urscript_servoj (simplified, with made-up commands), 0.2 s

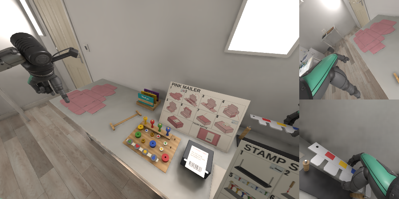R joints 109 79 -118 72 85 -43 22, 531 -602 166, 0 1 -100, 92 -39 0, 54, tips 16 11 124, 23 80 125, 6 80 125, -10 43 56, -22 42 51. L joints 114 85 -92 116 61 -106 88, 427 451 327, 1 0 -100, -42 -91 -1, 96, tips 15 12 123, 24 -106 124, 6 -107 125, -10 -40 66, -21 -39 59. Torso joints 297. Base. Head 9 31. Camera 122 13 568, 80 13 -58, 15 -99 -1
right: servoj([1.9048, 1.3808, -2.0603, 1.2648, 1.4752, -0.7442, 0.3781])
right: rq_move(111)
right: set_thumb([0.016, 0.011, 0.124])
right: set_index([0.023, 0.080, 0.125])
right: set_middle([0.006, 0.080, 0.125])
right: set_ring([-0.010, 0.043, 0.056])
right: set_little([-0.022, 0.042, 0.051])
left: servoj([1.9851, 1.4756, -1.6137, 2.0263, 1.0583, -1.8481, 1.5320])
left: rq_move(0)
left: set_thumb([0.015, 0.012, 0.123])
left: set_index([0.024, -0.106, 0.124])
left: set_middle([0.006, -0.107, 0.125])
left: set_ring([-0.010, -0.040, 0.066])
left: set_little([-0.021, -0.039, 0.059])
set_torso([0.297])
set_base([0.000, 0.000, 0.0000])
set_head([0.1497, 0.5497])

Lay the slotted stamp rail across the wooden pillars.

right: servoj([1.8800, 1.3735, -2.0650, 1.2613, 1.4702, -0.7126, 0.3939])
right: rq_move(150)
right: set_thumb([0.017, 0.041, 0.118])
right: set_index([0.022, 0.063, 0.122])
right: set_middle([0.006, 0.065, 0.122])
left: servoj([1.9852, 1.4777, -1.6136, 2.0271, 1.0584, -1.8476, 1.5312])
left: set_thumb([0.016, 0.012, 0.123])
left: set_middle([0.005, -0.106, 0.125])
set_base([0.000, 0.000, 0.0001])
set_head([0.1485, 0.5496])
